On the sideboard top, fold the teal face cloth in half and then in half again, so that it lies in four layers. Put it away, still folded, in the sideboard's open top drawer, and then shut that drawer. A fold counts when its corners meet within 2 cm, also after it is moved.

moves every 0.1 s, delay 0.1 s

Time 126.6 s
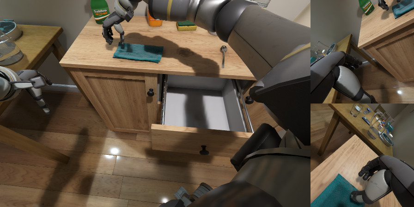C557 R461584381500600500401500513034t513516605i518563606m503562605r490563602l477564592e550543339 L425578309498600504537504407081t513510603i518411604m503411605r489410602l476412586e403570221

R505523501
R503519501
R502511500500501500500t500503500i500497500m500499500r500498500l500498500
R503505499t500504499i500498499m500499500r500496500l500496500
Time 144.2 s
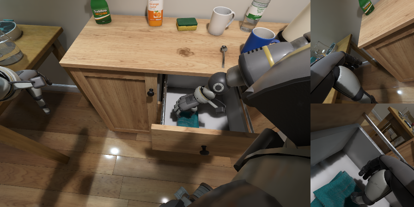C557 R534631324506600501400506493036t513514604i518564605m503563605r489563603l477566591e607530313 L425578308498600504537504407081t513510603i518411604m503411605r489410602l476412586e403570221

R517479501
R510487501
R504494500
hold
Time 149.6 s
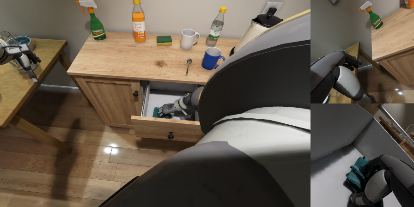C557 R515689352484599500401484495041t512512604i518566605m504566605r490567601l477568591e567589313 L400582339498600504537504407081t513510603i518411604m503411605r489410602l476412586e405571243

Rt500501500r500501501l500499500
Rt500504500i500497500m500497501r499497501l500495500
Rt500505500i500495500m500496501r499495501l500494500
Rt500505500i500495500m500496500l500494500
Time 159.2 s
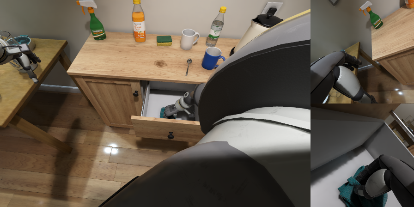C557 R522687347500600500401500486004t513528605i518545606m503544606r489543602l477546592e574582316 L400582339498600504537504407081t513510603i518411604m503411605r489410602l476412586e405571243

Rt499507499i500493498m500494499l500495500
Rt500507498i499496499m500497499
Rt500515495i499493497m501495497
Rt501521493i498490496m501494497
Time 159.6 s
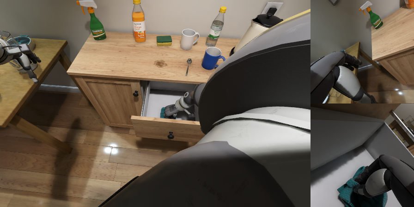C557 R522687347500600500401500486002t513528606i518543606m503542606r489538602l476540592e574582316 L400582339498600504537504407081t513510603i518411604m503411605r489410602l476412586e405571243

Rt501522493i499489496m501493497
R500500500
R501497500
R502494501i498489495m500492496
R505493502500500497500
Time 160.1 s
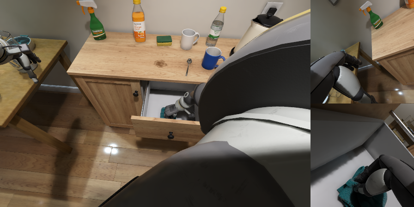C557 R522686347500600500401500486001t513529606i519542605m504542607r489538602l476540592e575582316 L400582339498600504537504407081t513510603i518411604m503411605r489410602l476412586e405571243

R508495503501500494500t501522492
R508496504501500494500
R507498502500500495500
R504499502501500496500
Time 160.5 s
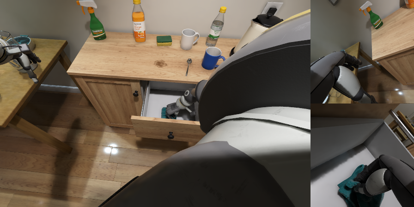C557 R525684348506600501401506486000t513529606i520541605m502542607r489538602l476540592e577578319 L400582339498600504537504407081t513510603i518411604m503411605r489410602l476412586e405571243

Ri496490496e498496505
R500500500500500500500
hold
Ri498489495
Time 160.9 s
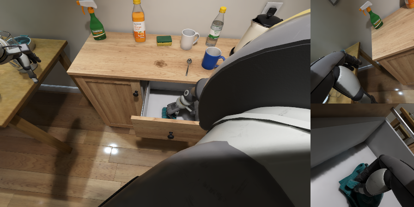C557 R526684349510600502402510486000t512529606i518542605m502541606r489538602l476540592e577576321 L400582339498600504537504407081t513510603i518411604m503411605r489410602l476412586e406571243

hold
hold
hold
hold
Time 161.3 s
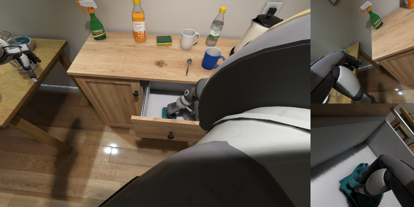C557 R526684349510600502401510486000t511529606i515543605m502541606r489538602l476540592e577576320 L400582339498600504537504407081t513510603i518411604m503411605r489410602l476412586e405571243

R500501500
R501502500t503521493
R503501500t502514495i501494498m501499498r499505500l499504500
R505499501t502501498i502507500m500510500r499512501l499512501
R505499501t501491499i502515501m501514500r500518500l500519500
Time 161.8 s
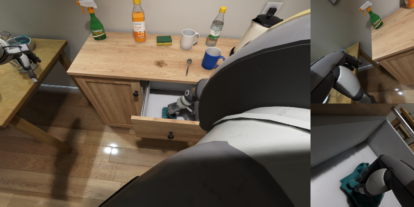C557 R527684349510600502401510486001t512530605i516543606m502543606r489541602l476541592e577576320 L400582339498600504537504407081t513510603i518411604m503411605r489410602l476412586e406571243

R505499501t501489499i501514499m501514499r500513500
R505498501t500489500i501513499m501511499r501508499l501508499
R504497501t500495500i500505499m500505499r501505500l501505499
R502492500t500499500m500502500
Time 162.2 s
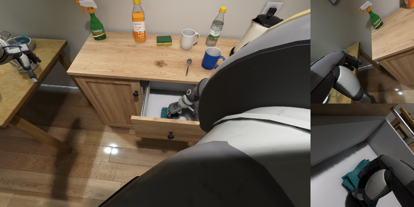C557 R529683349510600502401510486026t512520604i518559605m503558605r489556602l476558592e578576320 L400582339498600504537504407081t513510603i518411604m503411605r489410602l476412586e405571243

R501485500i500499500
R499478501
R495472501500501500500
R487471502500503500500
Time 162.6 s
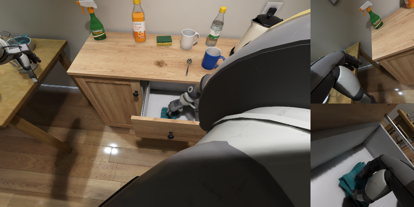C557 R529676350510600502401510486027t513519604i518559605m503559605r490559603l477561591e581570321 L400582339498600504537504407081t513510603i518411604m503411605r489410602l476412586e405571243

R481473504500505500500
R483480504499504500500
R489488503499503500500
R494495501
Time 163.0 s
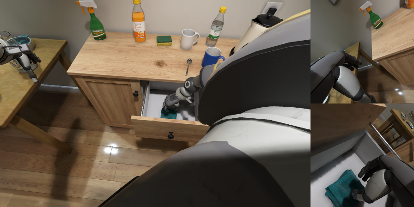C557 R522666351510600501401510491027t513519604i518559605m503559605r490559603l477561591e583562325 L400583339498600504537504407081t513510603i518411604m503411605r489410602l476412586e406571243

hold
hold
hold
R501494499501502501500t500504500i500498500m500496500r500496500l500496500
R501486498502504503500t500505500i500496500m500495500r500494500l500495500
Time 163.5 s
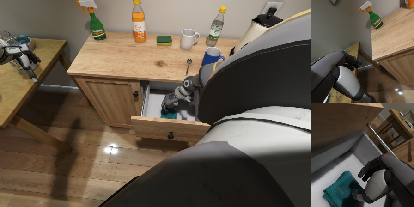C557 R521665351510600500401510492027t513519604i518559605m503559605r490559603l477561591e583562326 L400582339498600504537504407081t513510603i518411604m503411605r489410602l476412586e405571243

R504475498504506506500t500505500m500495500l500495500
R505466497506509509500t500504500i500496500m500495500r500494500l500495500
R506459496507511510500t500504500i500496500m500495500r500494500l500495500
R505458495507512510500t500504500i500496500m500495500l500495500
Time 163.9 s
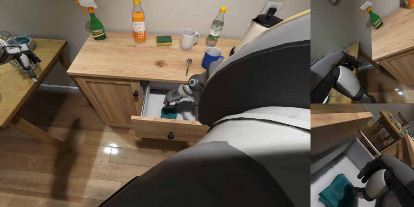C557 R522655350502600506400502502017t513525604i518555605m503553605r490553603l477555592e590553324 L400582339498600504537504407081t513510603i518411604m503411605r489410602l476412586e405571243

R503467495505510508500t500504500i500496500m500495500l500495500
R502479496503506506500t500504500i500496500l500497500e513486491 Le499500500
R502485497503505505500i500496500e511492491 Le499500500
R503486497503505504500t501509497i500496499m500497499e508490493 Le499500500
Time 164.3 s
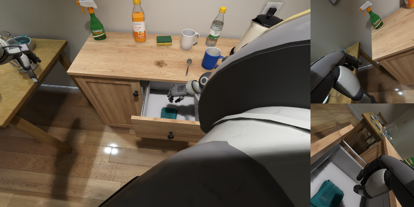C557 R524641349491599514402489516007t513529604i518550605m503548605r490548603l477549592e598542321 L400583339498600504537504407081t513510603i518411604m503411605r489410602l476412586e405571243

R502485496503504504500t500501500i500499500m500500499e505486499
R502483490504506506500t500504499i500498500m500499500
R503479479505509509500t501511496i500494498m500497499
R505480466507511511500t499498501i500500501m500501501
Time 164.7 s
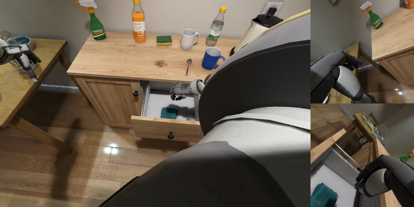C557 R525634346486597520404481523001t513533604i518547605m503546605r490548603l477549592e600535320 L401582338498600504537504407081t513510603i518411604m503411605r489410602l476412586e405571243

R507487455507513511500i500501501
R508494449507513511500
R507496447508513511500m500501500
R507498449508513511500
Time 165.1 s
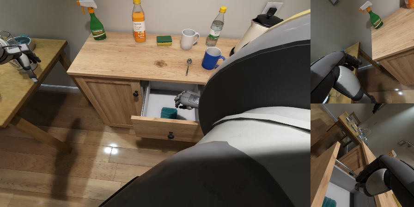C557 R527627329475591533414464536001t512533604i518547606m503547605r490548603l477549592e601531320 L400582339498600504537504407081t513510603i518411604m503411605r489410602l476412586e405571243

R508502453508513511500
R509510463508513511500e514546465
R510518476508513511500e512545461
R511526487508513511500
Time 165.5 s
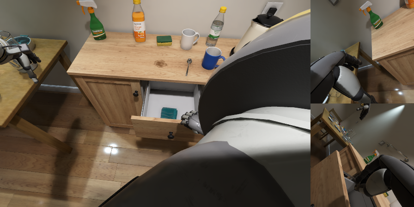C557 R530628310469582549430446546002t512532605i518547606m503547605r490548603l477549592e606548309 L400582339498600504537504407081t513510603i518411604m503411605r489410602l476412586e405571243

R511533495507512511500
R511537499507512511500
R512538501508513511500
R512539502508513511500
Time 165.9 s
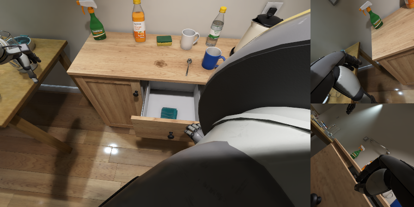C557 R535641307466570563449430550002t512532605i518547606m503547605r490548603l477549592e607567293 L400582339498600504537504407081t513510603i518411604m503411605r489410602l476412586e405571243

R512539502507513511500
R511537502507513511500
R510535503507512510500
R509527509505509508500
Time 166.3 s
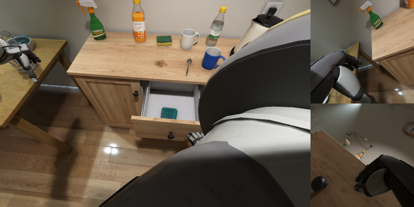C557 R540657308469556577473417549002t512532605i518547606m503547605r490548603l477549592e598585277 L400582339498600504537504407081t513510603i518411604m503411605r489410602l476412586e405571243

R507518517502505504500
R506509526501505501500
R505504534501507500500e492504512
R505501546502509500500
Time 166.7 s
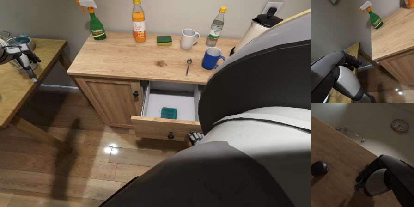C557 R543665314472550582484413547002t512532605i518547606m503546605r490543600l477549591e590593273 L400582339498600504537504407081t513510603i518411604m503411605r489410602l476412586e405571243

R506502556502510500500r498507503
R506502558502511499500m500504502r498508503
R505500557502512499500m500505503r498509504
R505500557503512500500m499506503r498509504
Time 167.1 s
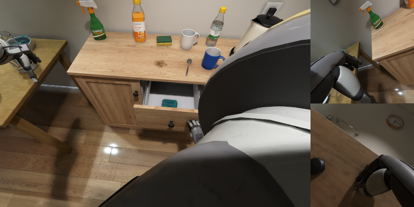C557 R545666333485547587491412546001t512532605i518546606m504544603r490543600l477549591e585595279 L400583339498600504537504407081t513510603i518411604m503411605r489410602l476412586e405571243

R506500558503512500500i500502500r498510504
R506500557502512500500m499507504
R506499556502511500500m499508504r499509503
R506499550502510499500i500504501
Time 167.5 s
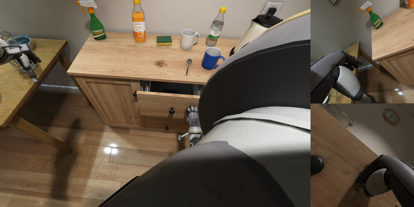C557 R546666355500543590500410543000t512532605i517544604m503544604r489546602l477549592e576599285 L400582339498600504537504407081t513510603i518411604m503411605r489410602l476412586e405571243

R505499541502507499500i500505502m499509504r500508502
R504499531501504500500
R504498525500502500500i501506502r500505501
R504498522m500509503
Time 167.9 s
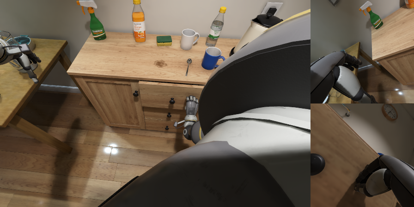C557 R548666370509541591504409541001t512532605i517545605m503545605r489550603l477549592e566602291 L400582339498600504537504407081t513510603i518411604m503411605r489410602l476412586e405571243

R504498522i501507502r499503501
R504498521r499502501
R504498520i500508502m500509503r499501501
R503498515r500500501
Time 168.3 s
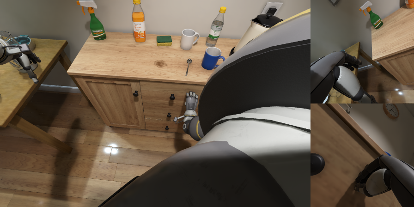C557 R549666377510541591505409541001t512532605i518545605m504546605r489551603l477549592e562602294 L400582339498600504537504407081t513510603i518411604m503411605r489410602l476412586e405571243

R503498513i500509503m499510504r500501501
Ri501511503m499511505r500502501
Rm499512506r500502501
Ri501513504m499513506
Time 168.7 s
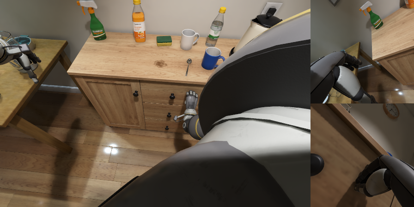C557 R549666378510541591505409541000t512532605i517543604m504544603r489548602l477549592e561602295 L400582339498600504537504407081t513510603i518411604m503411605r489410602l476412586e405571243

R502499509
R502499503i501514504m499514506
R501499493t501496500i500519503m499518505r500505500l500504500e512497499
R500497481t501493500i500522502m499522503r500506499l500507500
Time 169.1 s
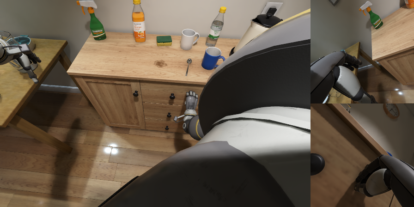C557 R549666377510541591505409541004t512532605i518548605m503548606r489550603l477549592e561602294 L400583339498600504537504407081t513510603i518411604m503411605r489410602l476412586e405571243

R498496470t500490500i500520500m500522501r500508499l500508500
R496495462t500489500i500505499m501506498r500509499l500510500
R497494465t500488500m501499497r500510500l500512500
R498495475t500488500i500500499m500498497r500511500l500513500
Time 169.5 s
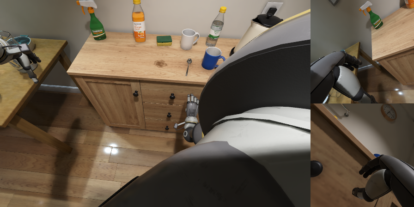C557 R548664363510541590505409541035t513521605i518568606m503569608r489559602l477560592e571601289 L400582339498600504537504407081t513510603i518411604m503411605r489410602l476412586e405571243

R499497487t500488500i500505499m500504498r500511500l500510500
Rt500491500r500508500l500508500
hold
R500500500
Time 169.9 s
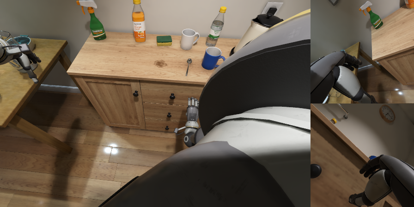C557 R547663358510541591504409541050t512508605i518571605m503571605r489571602l477573592e575600285 L400582339498600504537504407081t513510603i518411604m503411605r489410602l476412586e405571243

hold
hold
hold
hold
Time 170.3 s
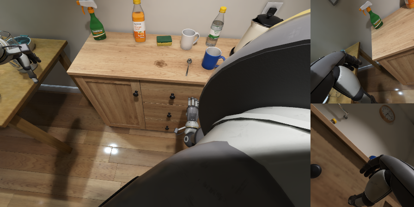C557 R547663358510541591504409541052t513507605i518572605m503572605r489572602l477574592e575600285 L400582339498600504537504407081t513510603i518411604m503411605r489410602l476412586e405571243

hold
hold
hold
hold
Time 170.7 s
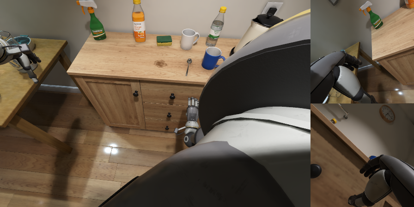C557 R547663358510541591504409541052t513507605i518572605m503572605r489572602l477574592e575600285 L400582339498600504537504407081t513510603i518411604m503411605r489410602l476412586e405571243

done
